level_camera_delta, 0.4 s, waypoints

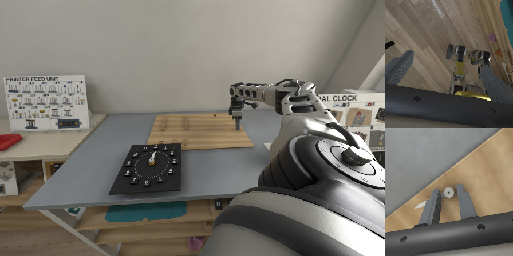R 259 403 605, 19 98 -7, -35 0 -94, 26. L -425 110 -87, 0 100 0, 66 0 75, 110. Base. Head -49 34. Camera 427, 0 57 82, 100 0 0

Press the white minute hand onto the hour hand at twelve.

R500500500500500500474 B500500500
